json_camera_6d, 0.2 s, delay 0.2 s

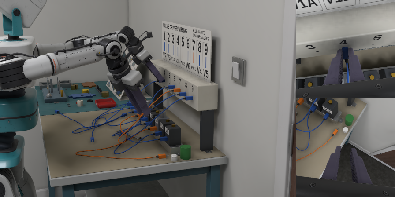R -16 42 1499, 40 75 52, 64 18 -75, 23. L 56 -93 2035, 59 72 36, 28 23 -93, 13. Base. Camera 626, -2 -97 -24
{"right": {"position": [-0.016, 0.042, 1.499], "rotation": [0.653, -0.635, 0.413, 0.643, 0.175, -0.746], "gripper": 0.023}, "left": {"position": [0.056, -0.093, 2.035], "rotation": [0.756, -0.652, 0.064, 0.280, 0.233, -0.931], "gripper": 0.013}, "base": [0.000, 0.000, 0.000]}

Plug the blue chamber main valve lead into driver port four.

{"right": {"position": [-0.015, 0.042, 1.499], "rotation": [0.653, -0.634, 0.414, 0.643, 0.175, -0.746], "gripper": 0.023}, "left": {"position": [0.053, -0.092, 2.035], "rotation": [0.748, -0.661, 0.062, 0.281, 0.230, -0.932], "gripper": 0.028}, "base": [0.000, 0.000, 0.000]}
